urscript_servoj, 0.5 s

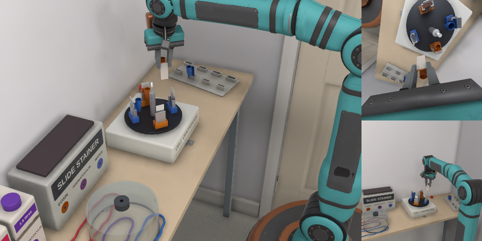R joints 18 -4 98 -7 80 47, 606 -204 225, 7 -15 -99, 90 44 0, 24. Camera 343 1014 943, 14 -79 -60, -99 -17 0
servoj([0.3134, -0.0699, 1.7018, -0.1198, 1.3941, 0.8145])
rq_move(200)

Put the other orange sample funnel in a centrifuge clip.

servoj([0.1039, -0.1360, 1.7296, -0.1619, 1.4195, 0.9210])
rq_move(255)
